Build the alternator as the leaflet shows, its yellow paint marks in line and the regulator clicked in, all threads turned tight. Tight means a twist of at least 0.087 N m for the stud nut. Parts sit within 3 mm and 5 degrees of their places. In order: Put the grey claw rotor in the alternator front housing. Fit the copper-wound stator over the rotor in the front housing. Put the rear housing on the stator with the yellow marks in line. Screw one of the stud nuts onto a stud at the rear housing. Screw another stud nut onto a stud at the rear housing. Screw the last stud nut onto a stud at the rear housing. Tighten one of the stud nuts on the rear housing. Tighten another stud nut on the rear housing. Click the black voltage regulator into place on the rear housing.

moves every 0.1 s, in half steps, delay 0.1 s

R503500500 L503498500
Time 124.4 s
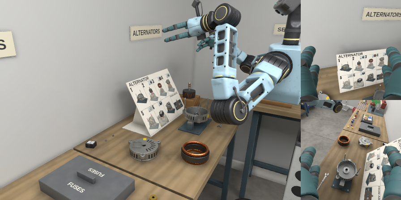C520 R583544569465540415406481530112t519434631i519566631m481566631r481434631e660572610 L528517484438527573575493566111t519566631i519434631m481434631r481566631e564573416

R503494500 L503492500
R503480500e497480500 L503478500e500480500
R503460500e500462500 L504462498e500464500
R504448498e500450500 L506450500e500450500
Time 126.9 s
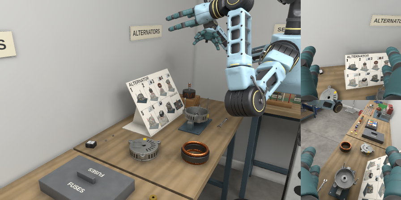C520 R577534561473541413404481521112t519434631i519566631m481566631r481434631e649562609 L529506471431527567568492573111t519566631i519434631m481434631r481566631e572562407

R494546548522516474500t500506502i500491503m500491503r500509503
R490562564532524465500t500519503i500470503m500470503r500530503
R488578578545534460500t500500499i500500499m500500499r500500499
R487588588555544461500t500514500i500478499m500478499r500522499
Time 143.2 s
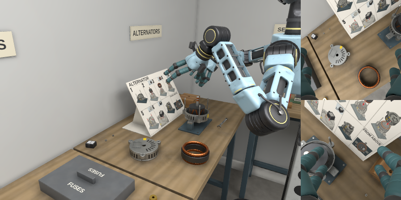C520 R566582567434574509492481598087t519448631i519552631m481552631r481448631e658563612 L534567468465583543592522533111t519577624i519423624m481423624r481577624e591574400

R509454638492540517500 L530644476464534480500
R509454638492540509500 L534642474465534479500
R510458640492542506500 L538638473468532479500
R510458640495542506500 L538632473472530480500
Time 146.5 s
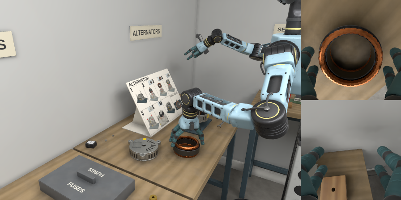C520 R570562641438561549562500578087t519448631i519552631m481552631r481448631e676555619 L540634469498599514599500513111t519573626i519429627m481429627r481571627e589575402

hold
L501502499
hold
hold
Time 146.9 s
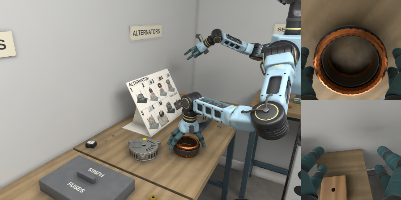C520 R570562641438561549562500578087t519448631i519552631m481552631r481448631e676555619 L540636469498599514599500513111t519574626i519425626m481425626r481575626e590575402

hold
Lt500489505i500512505m500512505r500489505
Lr500488505
Lt500490504r500489504
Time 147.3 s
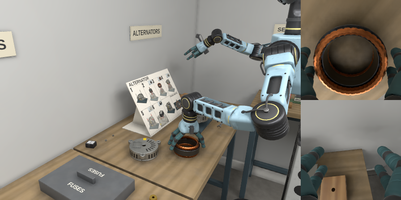C520 R570562641438561549562500578087t519448631i519552631m481552631r481448631e676555619 L540636469498599514599500513111t519569629i519430628m481430628r481570628e590575402

Lt500492501i500509502m500509502r500491502
Lt500492503i500513504m500513504r500488504
Lt500476505i500538505m500538505r500463505
Lt500460503i500561498m500561498r500440498
Lt500454500i500568492m500569492r500432492
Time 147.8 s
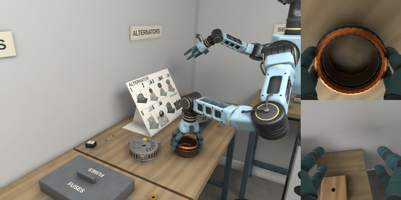C520 R570562641438561549562500578087t519448631i519552631m481552631r481448631e676555619 L540636469498599514599500513108t519562631i519437631m481437631r481562631e590575402

Lm500568492r500433492
Lt499456500i500568492
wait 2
L501498499
L501492499
L501480499e499500501
L500464500e496496499
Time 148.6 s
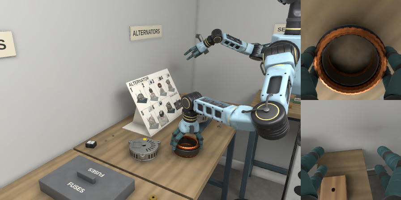C520 R570562641438561549562500578087t519448631i519552631m481552631r481448631e676555619 L540635468498599514599500513107t519561631i519437631m481437631r481561631e590575402

L501446501e493490496
L504434501e488484495
L506426500
L504434498
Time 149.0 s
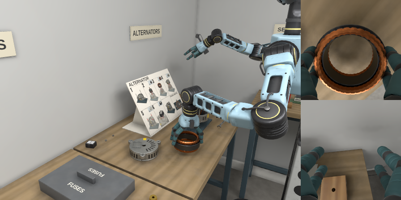C520 R570562641438561549562500578087t519448631i519552631m481552631r481448631e676555619 L540628469498599514599500513107t519561631i519437631m481437631r481561631e589574401

L501452499
L503472500
hold
hold
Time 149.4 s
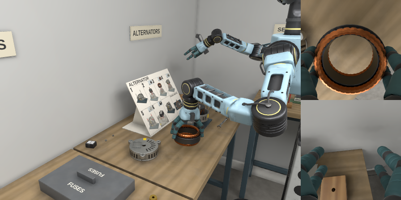C520 R570562641438561549562500578087t519448631i519552631m481552631r481448631e676555619 L540621469498599514599500513107t519561631i519437631m481437631r481561631e588571400

hold
L508478512
L512462525500502500500
L519436547500504500500e464502524
L527418565500506500500
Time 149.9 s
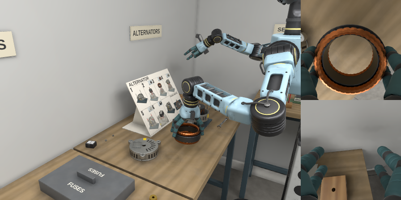C520 R570562641438561549562500578087t519448631i519552631m481552631r481448631e676555619 L541618471498599514599500513107t519561631i519437631m481437631r481561631e585571402

L532404584500506500500e431500551
L537400593501508501500i501568492m501568492r501435492e418488563
L540402602501508501500e411482576
L541408606500508500500e410480589
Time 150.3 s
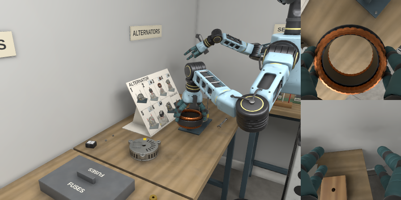C520 R570562641438561549562500578087t519448631i519552631m481552631r481448631e676555619 L545605483499599514600500510107t519561631i519437631m481437631r481561631e576571408

L543414613500508500500e412478604
L546422618501508499500i501568492m501569492r501435492e419472618
L548432623503510500500i501568492m501569492r501435492e429464622
L549444627503510500500i501568492m501569492r501435492e439454623
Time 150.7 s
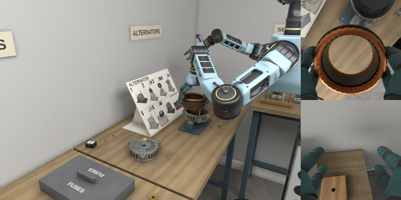C520 R570562641438561549562500578087t519448631i519552631m481552631r481448631e676555619 L553590505499599513600500505107t519561631i519437631m481437631r481561631e559566430

L549464630501510501500i501568492m501569492r501435492e450448622
L551486628501510501500i501568492m501569492r501435492e461442613
L544522614501508501500i501568492m501569492r501435492e479462597
L536552590503506500500i501568492m501569492r501435492e495490574
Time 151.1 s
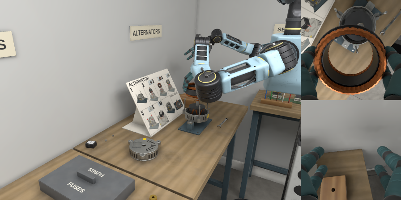C520 R570562641438561549562500578087t519448631i519552631m481552631r481448631e676555619 L561586526500599513600501499107t519561631i519437631m481437631r481561631e552557450

L522574556503504500500i501568492m501569492r502435492
L512578525i502568492m502569492r502435492
L506568505i502568492m502569492r502435493
L503550497t498456500i502568492m502569492r502435493
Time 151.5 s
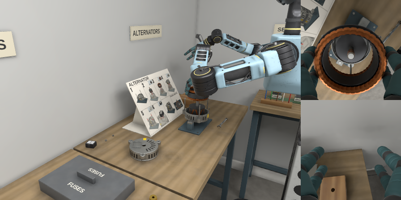C520 R570562642438561549562500578087t519448631i519552631m481552631r481448631e676555619 L564598536500599513600501497107t519561631i519437631m481437631r481561631e553561455

L503528497i502568492m502569492r502435493
Li502568492m502569492r502435493
Li502568492m502569492r502435493
L503494497i502568492m502569492r502435493
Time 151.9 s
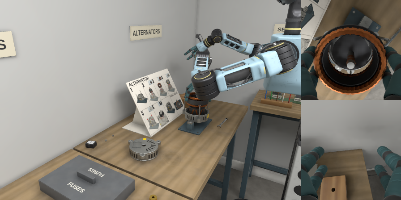C520 R570562641438561549562500578087t519448631i519552631m481552631r481448631e676555619 L564604536500599514600501497107t519561631i519437631m481437631r481561631e553562454

Li502568492m502569492r502435493
Li502568492m502569492r502435493
Li502568492m502569492r502435493
Li502568492m502569492r502435493
Li502568492m502569492r502435493
L503492494i502568492m502569492r502435493
Li502568492m502569492r502435493
Li502568492m502569492r502435493
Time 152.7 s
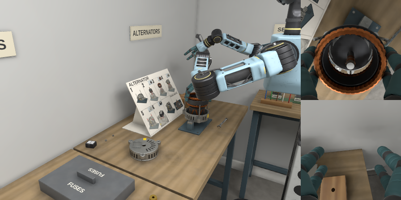C520 R570562642438561549562500578087t519448631i519552631m481552631r481448631e676555619 L564604536500599514600501497107t519561631i519437631m481437631r481561631e553562453

Li502567492m502569492r502435493
L501494499i502567492m502569492r502435493
Li502567492m502569492r502436493
L501496499i502568492m502569492r502436493
L503500497i502567492m502569492r502436493
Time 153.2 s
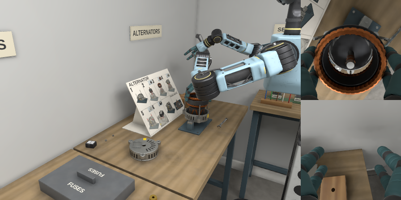C520 R570562641438561549562500578087t519448631i519552631m481552631r481448631e676555619 L564604536500599514600501497107t519561631i519437631m481437631r481561631e553562454

L503504497i502567492m502569492r502436493
L503506497i502567492m502569492r502436493
L503508497i502567492m502569492r502436493
L503508497i502567492m502569492r502436493
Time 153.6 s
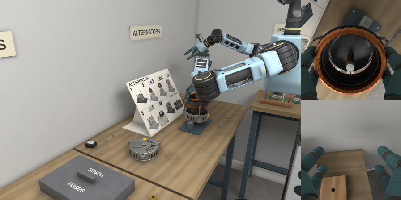C520 R570562641438561549562500578087t519448631i519552631m481552631r481448631e676555619 L564606536500599514600500497107t519561631i519437631m481437631r481561631e554563453

L501508499i502567492m502569492r502436493
L501506499i502567492m502569492r502436493
L501506499i502567492m502569492r502436493
L503506497i502567492m502569492r502436493
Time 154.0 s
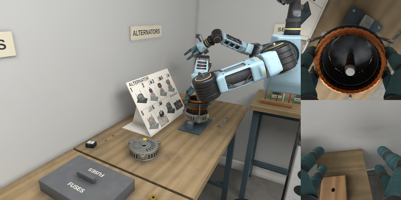C520 R570562641438561549562500578087t519448631i519552631m481552631r481448631e676555619 L564608536500599514600501497107t519561631i519437631m481437631r481561631e554564453

L503508497i502567492m502569492r502436493
L501508496i502567492m502569492r502436493
L501508496i502567492m502569492r502436493
L501508496t499455500i502567492m502569492r502436493
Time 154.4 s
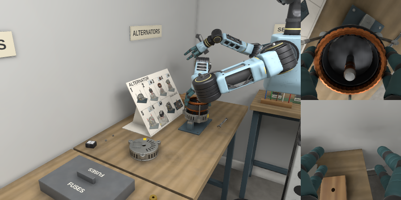C520 R570562641438561549562500578087t519448631i519552631m481552631r481448631e676555619 L564611536500599514600500497107t519561631i519437631m481437631r481561631e554565453

L503508497i502567492m502569492r502436493
L503508497i502567492m502569492r502436493
L503506497i502567492m502569492r502436493
L503506497i502567492m502569492r502436493
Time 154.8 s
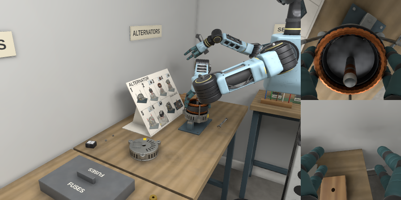C520 R570562641438561549562500578087t519448631i519552631m481552631r481448631e676555619 L564614536500599514600501497107t519561631i519437631m481437631r481561631e555566453

L501506499i502567492m502569492r502436493
L501508499i502567492m502569492r503436493
L501508499i502567492m502569492r503436493
L503508497i503567492m503569492r503436493
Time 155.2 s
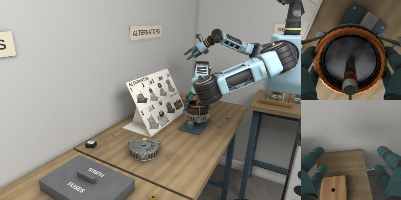C520 R570562641438561549562500578087t519448631i519552631m481552631r481448631e676555619 L564616536500599514600501497107t519561631i519437631m481437631r481561631e555567452

L503508497t498455500i503567492m503569492r503436493
L503506497i503567492m503569492r503436493
L503504497i503567492m503569492r503436493
L501504499i503567492m503569492r503436493
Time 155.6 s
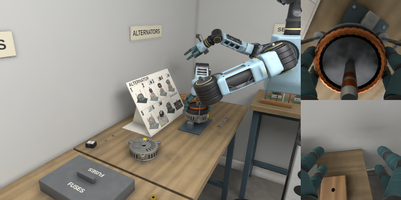C520 R570562641438561549562500578087t519448631i519552631m481552631r481448631e676555619 L564619536500599514600501497107t519561631i519437631m481437631r481561631e555567452

L501502499i503567492m503569492r503436493
L500504497i503567492m503569492r503436493
L500506497i503567492m503569492r503436493
L501494499i503567492m503569492r503436493
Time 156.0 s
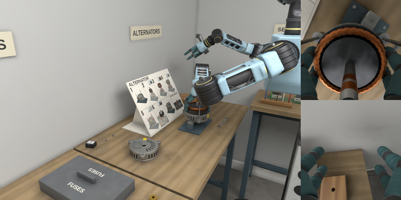C520 R571562641438561549562500578087t519448631i519552631m481552631r481448631e676555619 L564619536500599515600501497107t519561631i519437631m481437631r481561631e556567452

Li503567492m503569492r503436493
Li503567492m503569492r503437493
Li503567492m503569492r503437493
Li503567492m503569492r503437493
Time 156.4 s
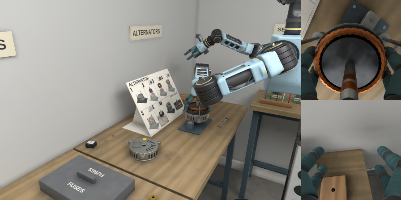C520 R570562641438561549562500578087t519448631i519552631m481552631r481448631e676555619 L564619536500599514600501497107t519561631i519437631m481437631r481561631e555567452

Li503567492m503569492r503437493
L501500499t499475503i502539503m502540503r502464503
Lt500498501i500503501m500504501r500497501
Lt500502500i500498500m500498500r500502500
Lt500503500i500496500m500496500r500503500
Lt500508497i500492497m500492497r500508497
Lt500512494i500489494m500490494r500512494
Lt500509496i500493496m500493496r500509496
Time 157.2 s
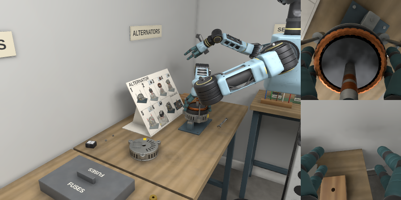C520 R570562641438561549562500578087t519448631i519552631m481552631r481448631e676555619 L564619536500599514600501497111t519568629i519431629m481430629r481568629e556567452

Lm500497498r500505498
L501492496r500501500
L501478496t500499500
L501458499r500499500
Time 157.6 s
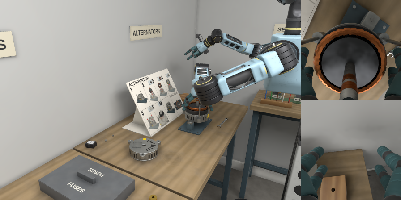C520 R570562641438561549562500578087t519448631i519552631m481552631r481448631e676555619 L564618536500599514600501497111t519575626i519425626m481425626r481575626e555567452

L501434499
L501410499
L503388497
L512388490
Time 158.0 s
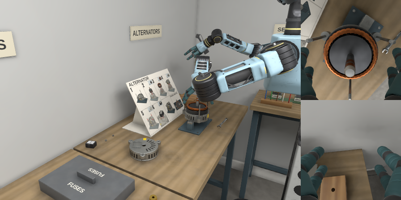C520 R570562641438561549562500578087t519448631i519552631m481552631r481448631e676555619 L564604536500599515600501497111t519574626i519425626m481425626r481574626e553562453

L530408476
L544440464
L549468461
L542488466
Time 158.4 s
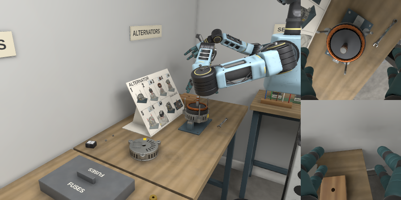C520 R570562641438561549562500578087t519448631i519552631m481552631r481448631e676555619 L570591532499599515600501497111t519574626i519425626m481425626r481574626e552558453

L526498478
hold
hold
hold
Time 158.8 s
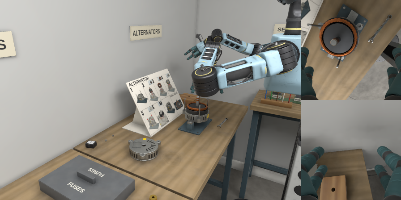C520 R570562641438561549562500578087t519448631i519552631m481552631r481448631e676555619 L573591529500599514600501497111t519574626i519425626m481425626r481574626e552558451

hold
R514498488
R525498479
R538498470
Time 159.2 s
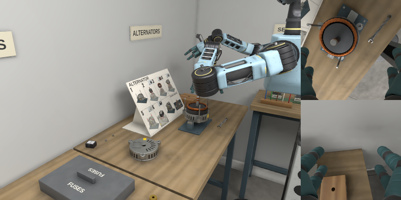C520 R571562641438561549562500578087t519448631i519552631m481552631r481448631e677555619 L573591529500599514600501497111t519574626i519425626m481425626r481574626e552558451

R542498466
R540498469
R531500475
R518500484
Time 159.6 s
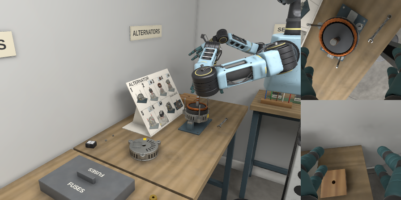C520 R578562635438561549562500578087t519448631i519552631m481552631r481448631e684554619 L573591529500599514600501497111t519574626i519425626m481425626r481574626e552558451

hold
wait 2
R503498497
hold
B503502500
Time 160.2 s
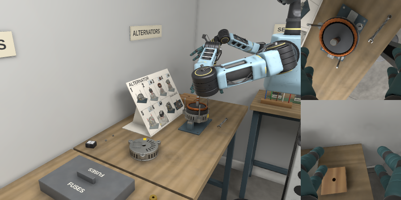C520 R579562635438561549562500578087t519448631i519552631m481552631r481448631e685554619 L573591529500599514600501497111t519574626i519425626m481425626r481574626e552558451

B510506500
B521512500
B532518500
B541523499
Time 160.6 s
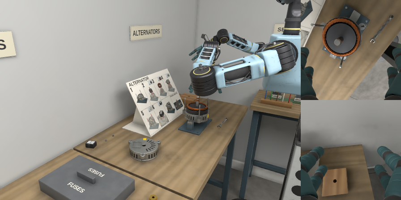C520 R574562635438561549562500578087t519448631i519552631m481552631r481448631e675554619 L568591530499599514600501497111t519574626i519425626m481425626r481574626e542558452

B547527499
B550529500
B550529500
B548527499
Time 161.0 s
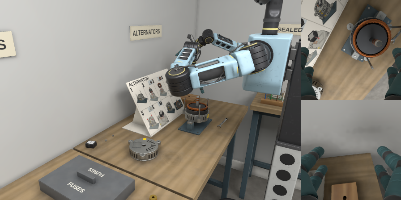C520 R548563636438562549562500578087t519448631i519552631m481552631r481448631e651554620 L542592531500599514600500497111t519574626i519425626m481425626r481574626e518558453

B543525499
B536521500
B526515500
B515508500
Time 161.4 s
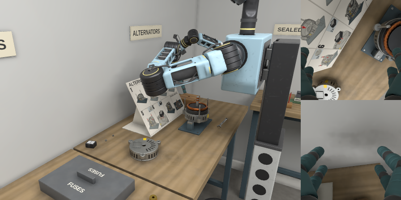C520 R528563637439562549563500578087t519448631i519552631m481552631r481448631e634553621 L522592532500599514600500497111t519574626i519425626m481425626r481574626e500558454

hold
hold
hold
hold
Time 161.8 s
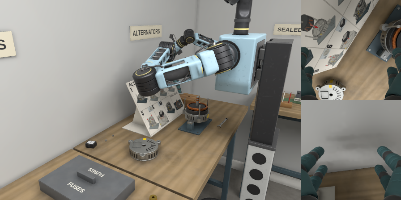C520 R527562637438561550563500578087t519448631i519552631m481552631r481448631e632553621 L521591532500599514600501497111t519574626i519425626m481425626r481574626e499558454

hold
hold
hold
hold
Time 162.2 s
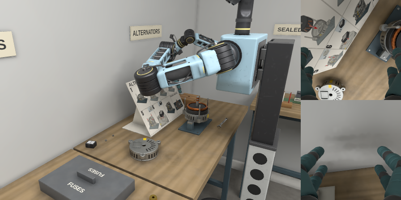C520 R526563637439562549563500578087t519448631i519552631m481552631r481448631e632554621 L520591532500599514600500497111t519574626i519425626m481425626r481574626e499558454

hold
hold
hold
L492504482499488499500t500505497i500496497m500496498r500505497
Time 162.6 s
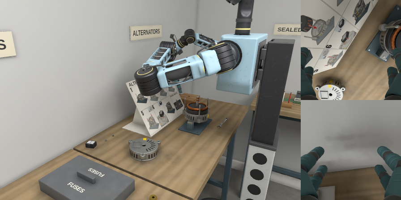C520 R527562637438561549563500578087t519448631i519552631m481552631r481448631e632554621 L520591532500599514600501497111t519574626i519425626m481425626r481574626e499558454

L484508464498472496500m500495497r500505496
L470514438497450494500i500496497m500496497
L460520417497430492500
L449530396494414489500
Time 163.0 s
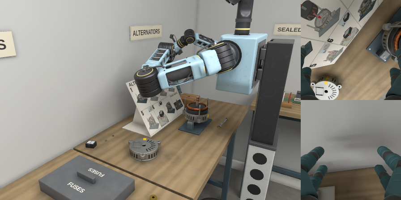C520 R527562637438561549563500578087t519448631i519552631m481552631r481448631e632554621 L517593526500599513599498515111t519579623i519421623m481421623r481578623e499558444

L444536383494402489500
L441542378493398490500
L440544377493396490500
L440546377491396492500
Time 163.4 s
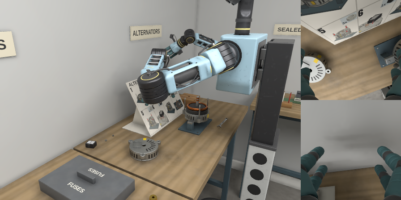C520 R527562637438561549563500578087t519448631i519552631m481552631r481448631e632554621 L507599506500600510574494567111t519579623i519421623m481421623r481579622e506556423

L440548379491396492500
L440552379491398495500
L441554381493400496500
L444554386491404498500
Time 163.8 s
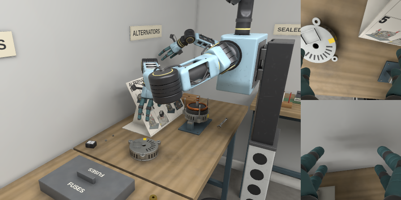C520 R527562637438561549563500578087t519448631i519552631m481552631r481448631e632554621 L496608486500600505522495597111t519579623i519421623m481421623r481579622e515547407

L449552396493412499500
L458546410493424499500
L466540425494436500500
L474530443496452502500
